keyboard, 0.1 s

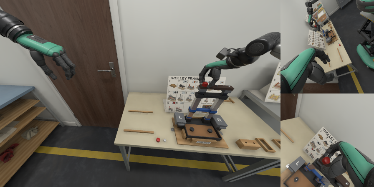R 330 255 403, 0 100 -1, -15 1 99, 31, tips 15 24 124, 23 69 125, 6 70 125, -10 40 66, -22 39 59. L -300 164 320, 0 100 0, -100 0 -8, 38, tips 15 -20 125, 24 -73 125, 7 -74 126, -10 -40 66, -21 -39 60. Base. Head 5 35. Camera 1376, 0 62 79, 100 1 0

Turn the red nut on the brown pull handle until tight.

R> q11
